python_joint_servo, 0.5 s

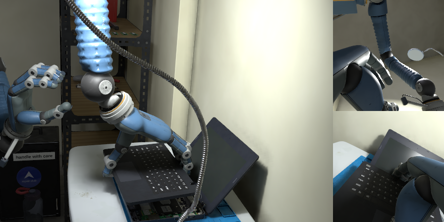R joints 111 5 -9 105 -30 36 23, 674 -325 755, 2 11 -99, 100 7 3, 154, tips 26 -35 186, 38 183 189, 7 181 191, -22 184 185. L joints 20 11 95 80 40 -76 126, 433 -207 941, 80 -50 32, 40 6 -91, 53, tips 26 -35 198, 37 -114 199, 7 -115 199, -22 -115 194. Torso joints 312. Camera 430 -1390 1310, 25 91 -33, 97 -24 7
right.servo_j([1.935, 0.094, -0.152, 1.825, -0.532, 0.637, 0.410])
right.gripper.move(0.154)
right.move_thumb(0.026, -0.035, 0.186)
right.move_index(0.038, 0.183, 0.189)
right.move_middle(0.007, 0.181, 0.191)
right.move_ring(-0.022, 0.184, 0.185)
left.servo_j([0.353, 0.185, 1.663, 1.390, 0.692, -1.323, 2.193])
left.gripper.move(0.053)
left.move_thumb(0.026, -0.035, 0.198)
left.move_index(0.037, -0.114, 0.199)
left.move_middle(0.007, -0.115, 0.199)
left.move_ring(-0.022, -0.115, 0.194)
torso.move(0.312)

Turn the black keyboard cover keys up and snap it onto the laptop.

right.servo_j([1.889, 0.055, -0.166, 1.805, -0.438, 0.665, 0.388])
right.gripper.move(0.153)
right.move_thumb(0.026, -0.001, 0.196)
right.move_index(0.037, 0.159, 0.197)
right.move_middle(0.008, 0.169, 0.194)
right.move_ring(-0.021, 0.178, 0.187)
left.servo_j([0.353, 0.184, 1.662, 1.387, 0.691, -1.326, 2.194])
left.move_ring(-0.022, -0.115, 0.193)
